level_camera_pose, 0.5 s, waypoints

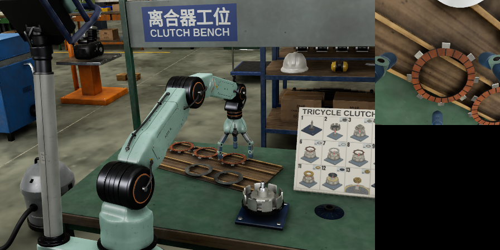R 147 717 1614, -1 100 -2, -82 0 58, 121, tips 0 -68 147, 59 34 147, -59 34 147. Base. Camera 772, -2 34 94, 100 7 0
R537679653499600498418500558121t500500500i500500500m500500500 B500500500

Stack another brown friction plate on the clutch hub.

R537681657499600499418500558121
